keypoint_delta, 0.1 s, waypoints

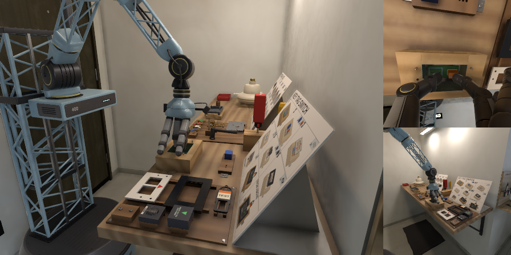R -42 332 820, -3 99 -14, -24 -14 -96, 22, tips 0 -23 176, 30 124 157, 0 22 179, -30 122 159. Base. Camera 384, 0 30 95, 100 1 0

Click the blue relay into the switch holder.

R501499501498499494500500503t500500500i500499500m500499500r500503497 B499500500
